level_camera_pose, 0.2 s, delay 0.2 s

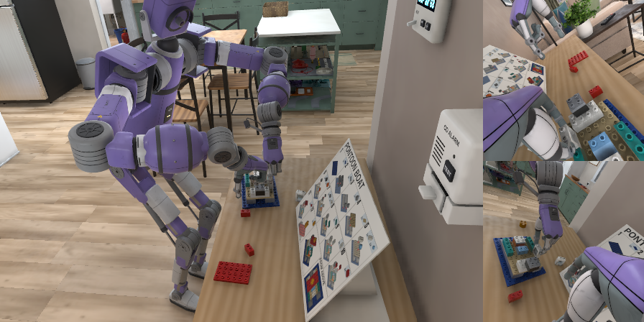R -14 595 819, -5 100 6, 80 0 61, 51, tips 15 2 124, 15 91 125, 6 44 74, -10 40 66. L 51 681 995, 0 100 -2, -4 2 100, 14, tips 15 -27 124, 16 -68 125, 7 -45 63, -10 -42 56. Base. Camera 761, -4 52 85, 100 7 0
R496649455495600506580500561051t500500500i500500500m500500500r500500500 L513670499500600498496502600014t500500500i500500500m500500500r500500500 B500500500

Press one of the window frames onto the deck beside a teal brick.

L513672499500600498496502600000t501484496i502517495r500501500
